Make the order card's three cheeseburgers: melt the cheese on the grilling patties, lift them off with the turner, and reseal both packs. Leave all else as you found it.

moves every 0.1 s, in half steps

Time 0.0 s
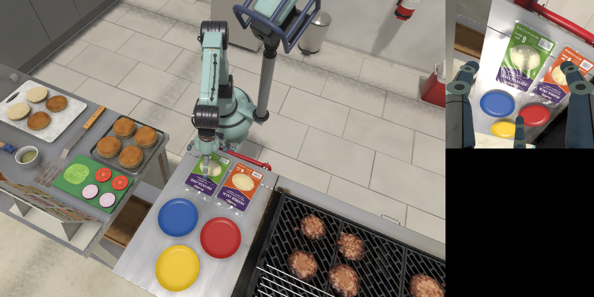C557 R500740393501600500585499448142t500418647i571541647m429541647e504665479

hold
R500496500
R500486500e501488501
R500474500e501472501
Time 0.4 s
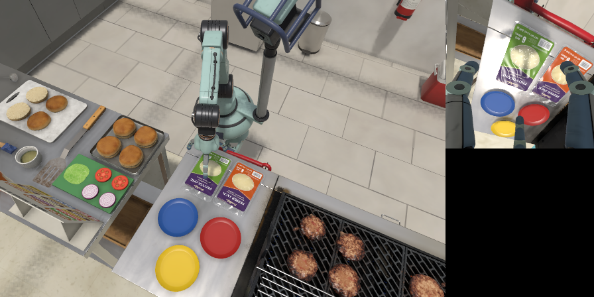C557 R500738393501600500585499448142t500418647i571541647m429541647e504664480

R500462500e503460500
R500454500e503458500
R499448499e501458501
R499450499e501460501
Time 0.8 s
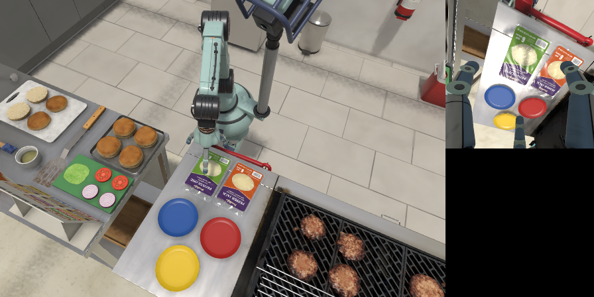C557 R500727393501600500585499448142t500418647i571541647m429541647e505655480

R500454500e501460501
R500460500e500460500
R499460499e500458500
R499460499e500456500
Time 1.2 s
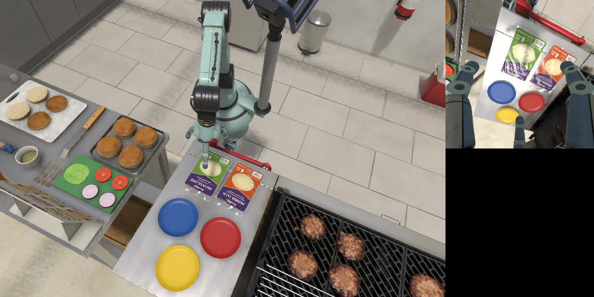C557 R500718393501600500585499448142t500418647i571541647m429541647e505647480

R499458499e501454501
R500456500499500501500e501454501
R500458500e501454501
R500460500e501454499
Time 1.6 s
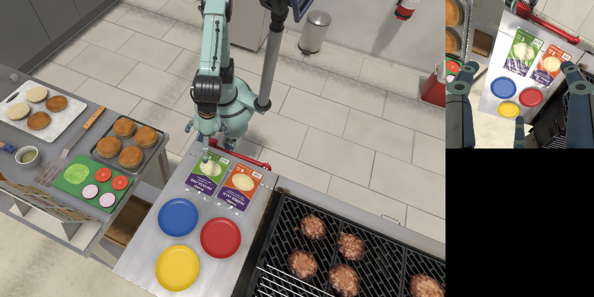C557 R500709393500600499585499448142t500418647i571541647m429541647e505637480

R499462499e500452497
R500462497e500450497
R500470500e502452496
R501482501501500499500e502460496
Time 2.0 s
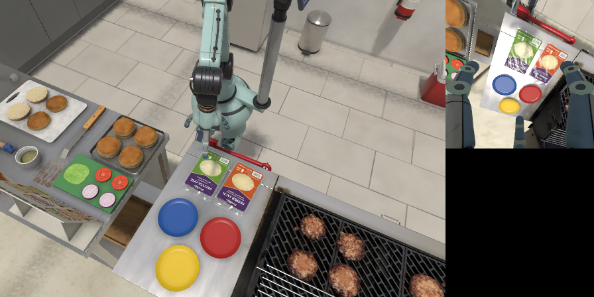C557 R500701393500600499585499448142t500418647i571541647m429541647e505626479

R503496503e500478497
hold
hold
hold
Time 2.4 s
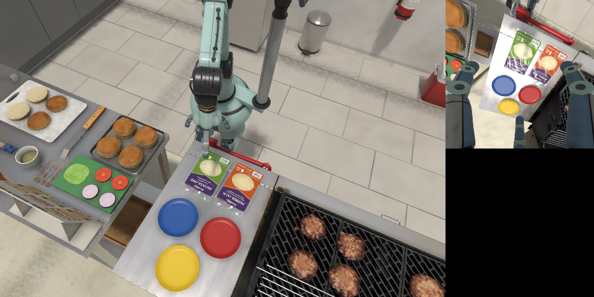C557 R501701393501600500585499448142t500418647i571541647m429541647e506623479

hold
hold
B501501504
B502503513
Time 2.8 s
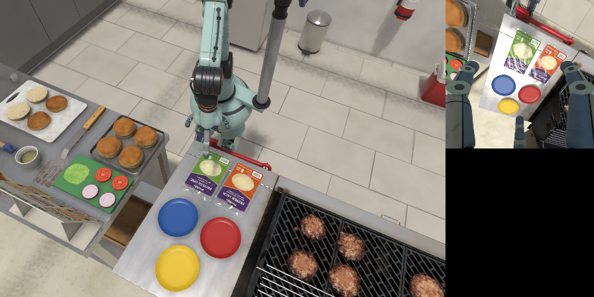C557 R501701393501600500586499448142t500418647i571541647m429541647e506623479

B504505524
B505507534
B506509543
B507512552
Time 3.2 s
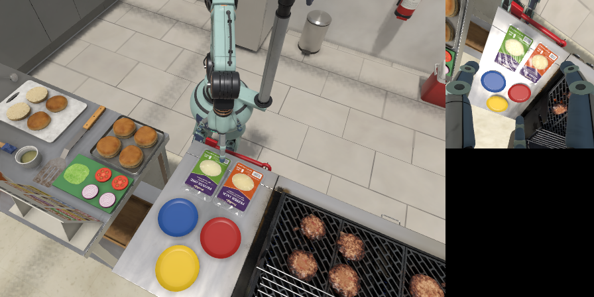C557 R514701389501600500591499458142t500418647i571541647m429541647e509623475

B509514560
B509515565
B510515570
B510516576
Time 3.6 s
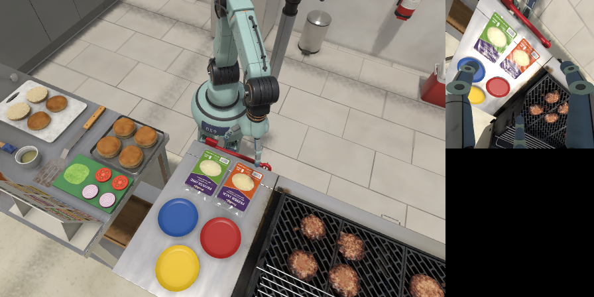C557 R540701385501600500597500477142t500418647i571541647m429541647e517623469

B510517578
B511518581
B511518579
B511518579
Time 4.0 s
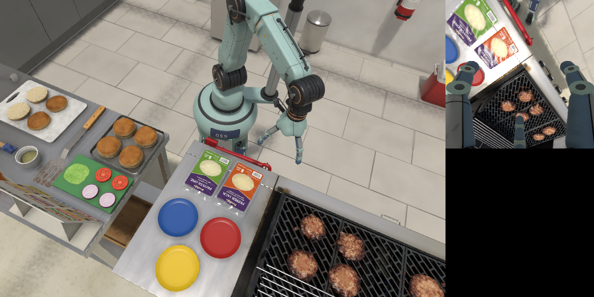C557 R570701388500600500600500501142t500418647i571541647m429541647e527623464

B511517577
B510516573
B509515568
B508514562
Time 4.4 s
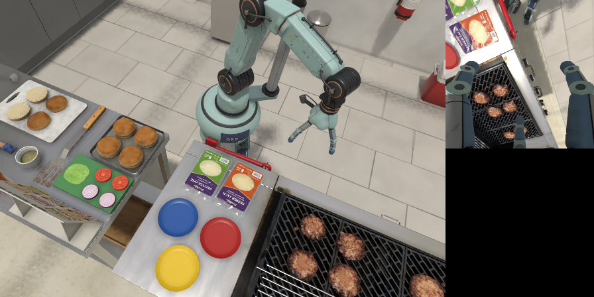C557 R594701395500600500598500520142t500418647i571541647m429541647e538623462

B508512554
B507510545
B505508537
B504506527
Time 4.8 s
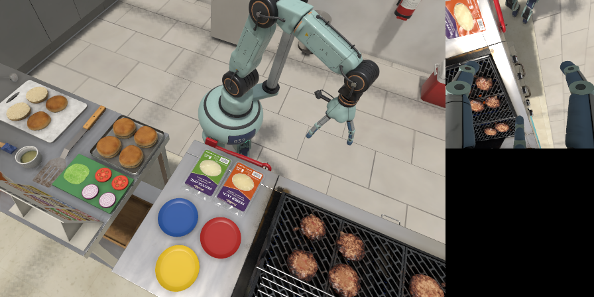C557 R611701404500600500594500535142t500418647i571541647m429541647e545623461

B502504517
hold
hold
hold
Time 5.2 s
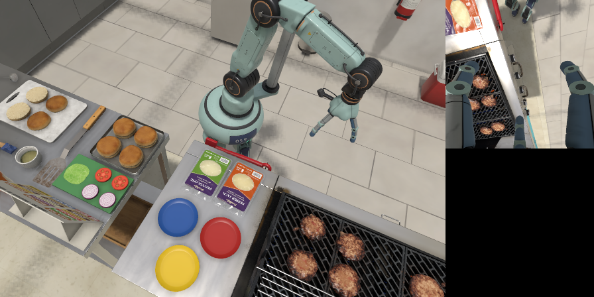C557 R613701406501600500593499537142t500418647i571541647m429541647e547623462

hold
hold
R500500500
hold
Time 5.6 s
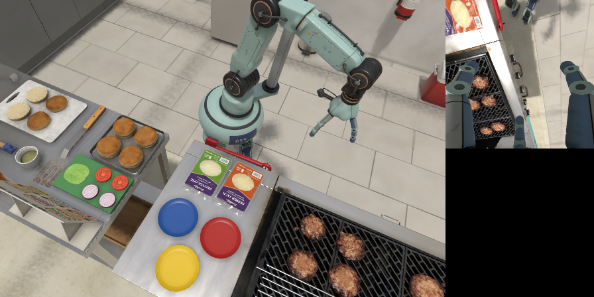C557 R613701406501600500593499537142t500418647i571541647m429541647e547623462

hold
hold
E492502
E469509
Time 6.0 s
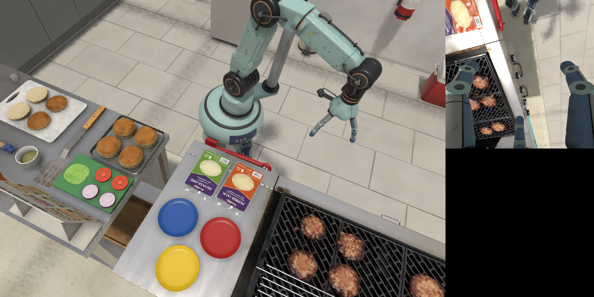C557 R613701406501600500593499537142t500418647i571541647m429541647e547623462

E436519
E403528
E383534
E379535
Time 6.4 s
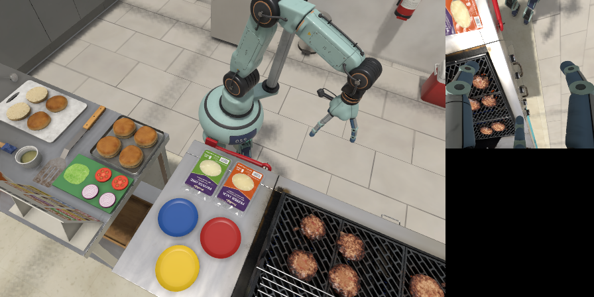C557 R613701406501600500593499537142t500418647i571541647m429541647e547623462

E394531
E425522
hold
hold
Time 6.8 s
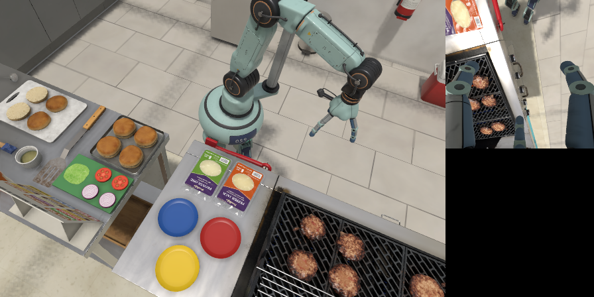C557 R613701406501600500593499537142t500418647i571541647m429541647e547623462

hold
hold
hold
hold
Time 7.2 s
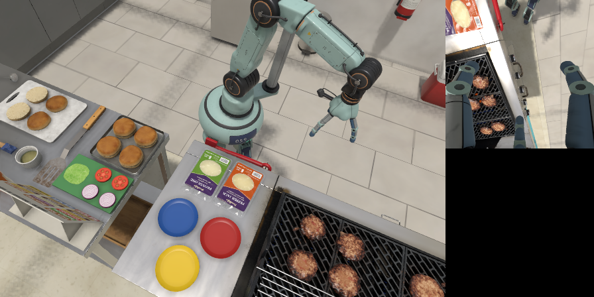C557 R613701406501600500593499537142t500418647i571541647m429541647e547623462

hold
R481510493506510494500t500512500i490494500m510494500
R460520485512520488500t500508503i490494504m510494504
R445524480514524484500t500502500i498499500m502499500
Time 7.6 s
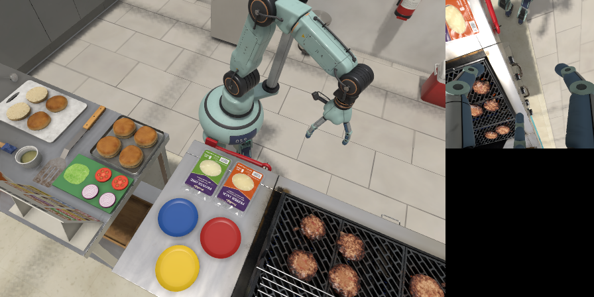C557 R609703404505600504595494530131t500426648i564537648m436537648e545623462

R441526477515528482500t500500499i499499499m501499499
R439528477516530481500t500500498i501501498m499501498
R439528477516528481500t500502499i499500499m501500499
R439530477516528481500t500504499i498499499m502499499
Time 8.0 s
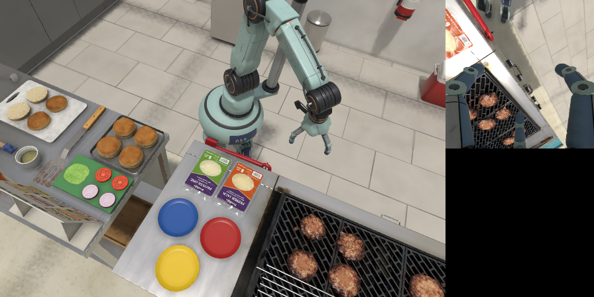C557 R595710399524596514597476505131t500426647i563537647m437537647e541623463

R441530477517528482500t500510502i488493502m512493502
R439530477517530482500t500522502i472483502m528483502
R439530477516530483500t500504501i494496501m506496501
R440530478516530483500t500512500i485491500m515491500
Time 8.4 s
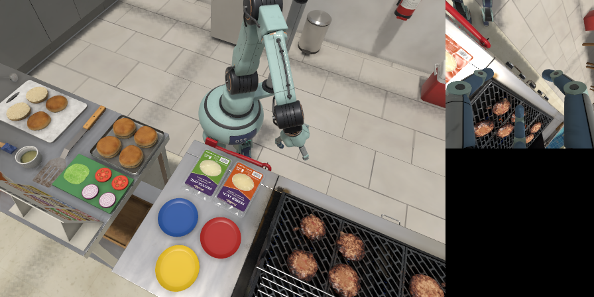C557 R583715394538590519592465483092t500442649i545526649m455526649e539623460

R440530478517528482500t500488498i516509497m484509497
R440530478516528481500
R440532478516530481500
R440532478517530482500
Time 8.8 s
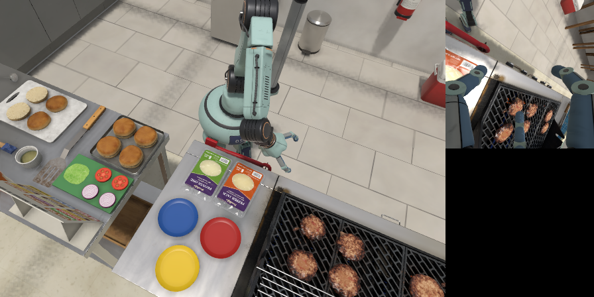C557 R569722389557580519577455455121t500431647i559534647m441534647e537625451

R440530478517528482500
R441530477516528483500
R440530478516530483500
R440530478516530481500
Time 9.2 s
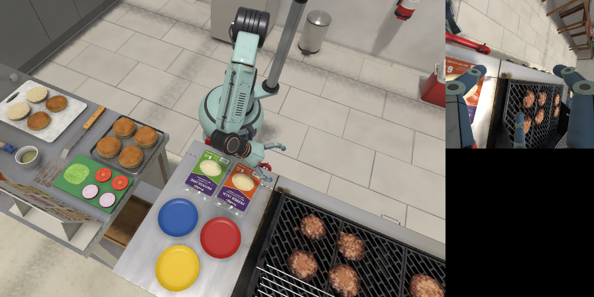C557 R556729384571569514559453434123t500430647i561535646m439535646e530629441

R441530480516528481500
R442530479517528482500
R442530479516528483500
R441530480516530483500
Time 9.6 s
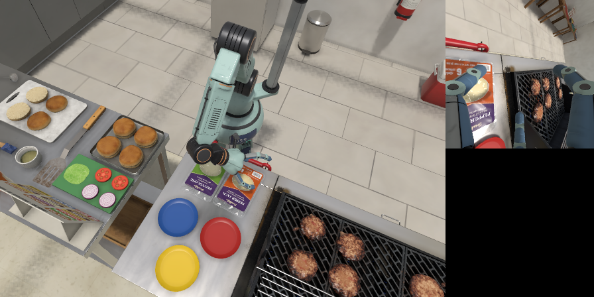C557 R544735379582556506536455418123t500430647i561535646m439535646e520635430

R440530478516530481500
R440530478516530481500
R441532480517530482500
R442530479517528482500
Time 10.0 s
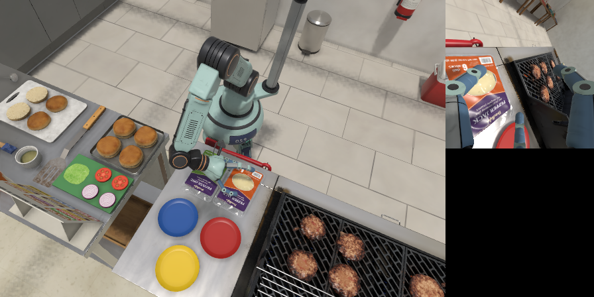C557 R531741374589544493511463408124t500430647i561535646m439535646e507643423

R444530481516528481500
R442530479515530482500
R446528481516528483500
R458522486512522488500
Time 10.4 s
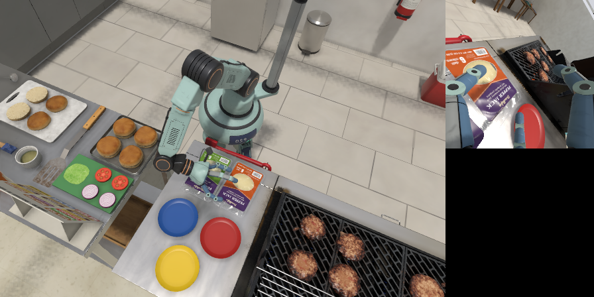C557 R519747369592534479487475404124t500430647i561535646m439535646e495653419

R473514491506514491500
R488506496504508495500
R496502498
hold
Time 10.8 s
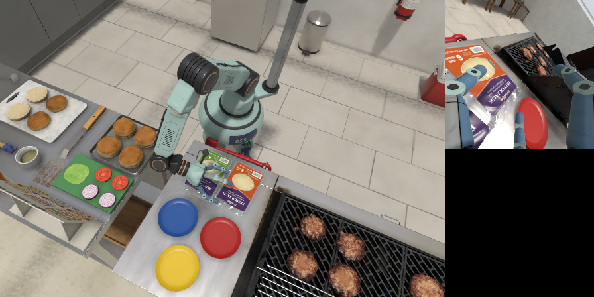C557 R516748368592531475481478404124t500430647i561535646m439535646e492655418

hold
R510516486498494504500
R521532473496488509500
R528542466495484510500
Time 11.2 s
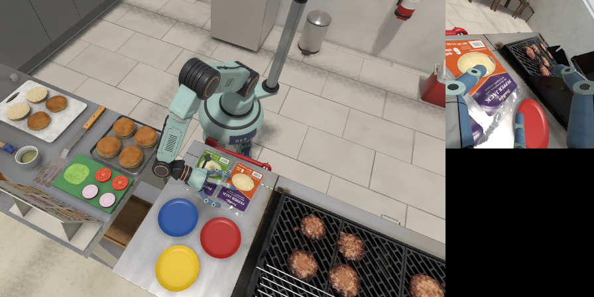C557 R519753364592535479488475404124t500430647i561535646m439535646e493658415

R528544466495484510500
R521540480496488509500
R511532495498496504500
R509520511497502495500
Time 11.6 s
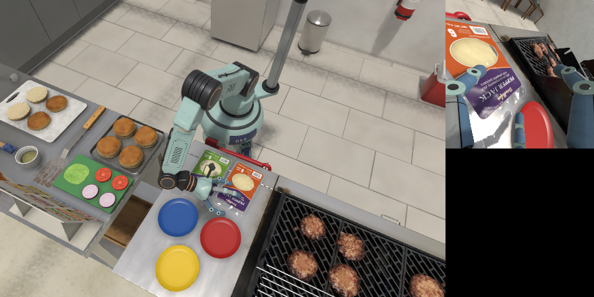C557 R523761361591538485495472404124t500430647i561535646m439535646e495663409

R509512518496504490500
R501514513499502487500
R499520506505502485500
R504516510504502491500
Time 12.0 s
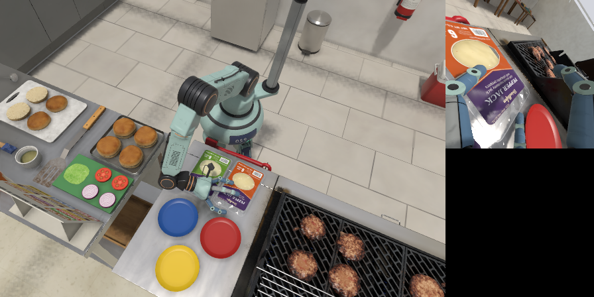C557 R524764364594529483491474404124t500430647i561535646m439535646e492669407

R509506518498500497500
R510496520486500504500
R508490516475502509500
R503486512472502508500
